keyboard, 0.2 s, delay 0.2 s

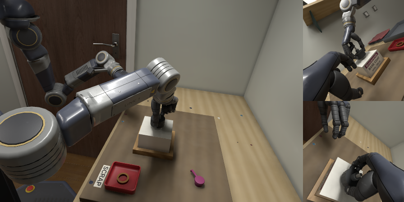R 53 383 547, 0 100 -1, 25 1 97, 40, tips 15 21 124, 25 75 125, 6 76 125, -10 40 60, -21 39 54. L -44 389 677, 41 82 -40, -58 57 58, 51, tips 14 -14 124, 24 -79 125, 6 -79 125, -10 -40 66, -21 -39 59. Base. Camera 514, 4 49 87, 100 -8 0

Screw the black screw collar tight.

R> f1 w1 e17 x14 thumb -1 -9 4 index 0 5 1 middle 0 4 2 little 0 1 -1
